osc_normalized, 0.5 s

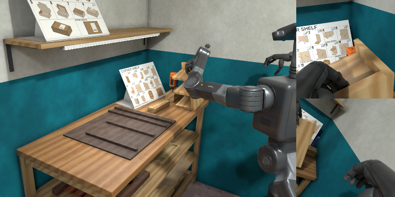R 434 -300 352, 41 12 -91, 87 24 42, 70, tips 15 4 124, 21 89 125, 4 89 125, -12 90 122, -28 92 108. L 715 79 287, 30 -47 -83, -85 -52 -1, 10, tips 17 -33 124, 21 -58 125, 3 -58 125, -12 -58 121, -28 -57 109. Base. Camera -757 990 689, 88 -35 -34, -36 -93 3

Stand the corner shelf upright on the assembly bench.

[0.002, -0.003, -0.001, 0.000, 0.000, 0.000, -0.45, 0.000, 0.000, 0.000, 0.000, 0.000, 0.000, 0.000, 0.000, 0.000, 0.000, 0.000, 0.000, 0.000, 0.000, 0.000, 0.048, -0.147, -0.031, 0.135, 0.041, -0.007, 1.00, 0.000, 0.000, 0.000, 0.000, 0.000, 0.000, 0.000, 0.000, 0.000, 0.000, 0.000, 0.000, 0.000, 0.008, -0.004, 0.000, 0.000, 0.000]
